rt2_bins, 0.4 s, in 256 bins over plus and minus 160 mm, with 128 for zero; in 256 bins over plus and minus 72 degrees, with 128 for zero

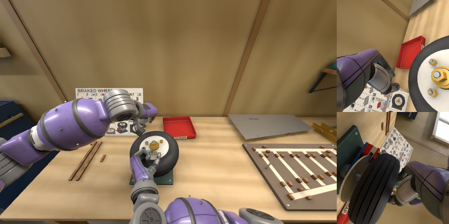R 425 55 988, 87 -43 -24, 45 89 1, 10, tips 15 29 125, 15 64 126, 6 44 74, -10 40 66. L 555 95 1028, 33 23 -92, -75 65 -11, 9, tips 15 -30 125, 15 -64 125, 6 -44 74, -10 -40 66. Base. Head 0 34. Camera 165 0 1358, 83 0 -56, 0 -100 0

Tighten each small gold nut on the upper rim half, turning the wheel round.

0 128 126 128 127 128 184 228 128 128 128 128 128 128 128 128 128 128 128 128 128 128 128 128 128 128 231 128 128 128 128 128 128 128 128 128 128 128 128 128 128 128 128 128
